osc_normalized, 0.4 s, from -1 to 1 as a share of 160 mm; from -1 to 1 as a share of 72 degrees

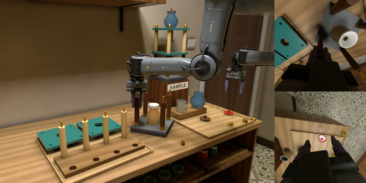R 300 -299 943, 0 0 -100, -95 -31 0, 72. L 394 332 938, 0 0 -100, -67 -74 0, 23. Base. Camera -466 886 1292, 81 -52 -27, -54 -84 1

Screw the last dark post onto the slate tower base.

[0.000, 0.000, 0.000, 0.000, 0.000, 0.000, -0.53, -0.001, -0.002, -0.001, 0.001, 0.004, -0.691, 1.00, 0.000, 0.000, 0.000]
